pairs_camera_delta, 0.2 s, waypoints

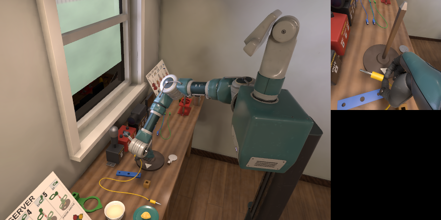R -138 268 1267, -37 70 61, 65 -28 71, 0, tips 18 36 106, 19 53 108, 7 45 64, -10 41 58, -22 41 53. Base. Camera 1006, 6 -85 -52

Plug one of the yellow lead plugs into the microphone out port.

position x=-14 y=+8 z=+43 rotation rx=+0.6 ry=-8.7 rz=-4.8 thumb thumb_x=+0 thumb_y=+4 thumb_z=-2 index index_x=+1 index_y=-4 index_z=-2 middle middle_x=+0 middle_y=+0 middle_z=+0 ring ring_x=+0 ring_y=+0 ring_z=+0 little little_x=+1 little_y=-1 little_z=+1
